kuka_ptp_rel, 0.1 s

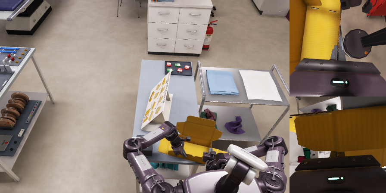R joints 74 41 -122 118 -29 -92 -26, 468 -186 878, 83 -30 -46, 34 94 1, 2. L joints 76 26 -97 81 -60 19 37, 455 -7 865, -25 -48 -84, -93 35 8, 3. Torso joints 759. Base. Camera -213 333 2181, 68 -7 -73, -9 -100 1

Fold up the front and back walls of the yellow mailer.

R: PTP_REL {A1 0.71, A2 -1.50, A3 -1.92, A4 -0.73, A5 0.15, A6 -1.04, A7 1.72}
R: GRIP(0.8)
L: PTP_REL {A1 -0.60, A2 1.70, A3 0.36, A4 2.37, A5 1.76, A6 -1.92, A7 -0.34}
L: GRIP(0.3)
